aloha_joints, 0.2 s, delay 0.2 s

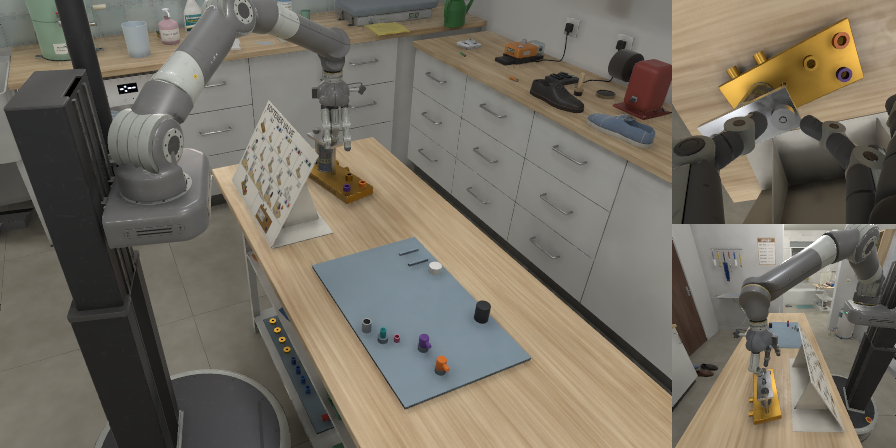R joints -61 60 -25 62 4 73 108, 530 533 183, 0 1 -100, -4 -100 -1, 34, tips 0 -30 176, 30 106 171, 0 27 178, -30 104 172. Torso joints 880. Base. Camera 268 -1061 936, 14 81 -57, 99 -17 0
[-1.068, 1.044, -0.433, 1.088, 0.070, 1.275, 1.892, 0.22, 0.000, -0.030, 0.176, 0.030, 0.106, 0.171, 0.000, 0.027, 0.178, -0.030, 0.104, 0.172, 0.880, 0.000, 0.000, 0.000]

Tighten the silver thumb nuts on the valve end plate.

[-0.970, 1.020, -0.239, 1.076, -0.116, 1.253, 1.133, 0.24, 0.000, -0.031, 0.176, 0.030, 0.124, 0.157, 0.000, 0.029, 0.178, -0.030, 0.124, 0.157, 0.880, 0.000, 0.000, 0.000]
